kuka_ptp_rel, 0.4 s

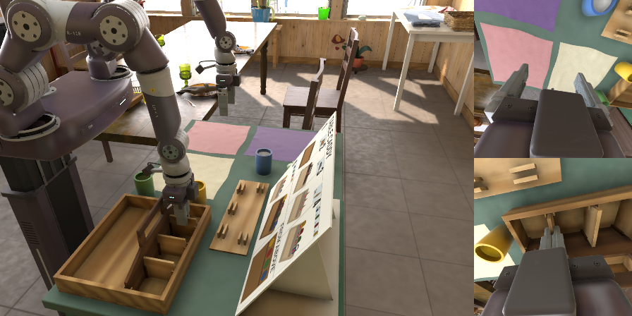R joints -8 38 43 91 -1 8 11, 390 -142 913, 0 0 -100, -3 -100 0, 5. L joints 18 30 18 108 0 25 -18, 409 301 1048, 0 0 -100, 0 -100 0, 94. Torso joints 862. Base. Camera 695 -816 1538, -19 83 -52, 98 21 -2

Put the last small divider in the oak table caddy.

R: PTP_REL {A1 -0.06, A2 0.05, A3 -0.05, A4 -0.06, A5 -0.07, A6 0.15, A7 0.15}
R: GRIP(29.8)
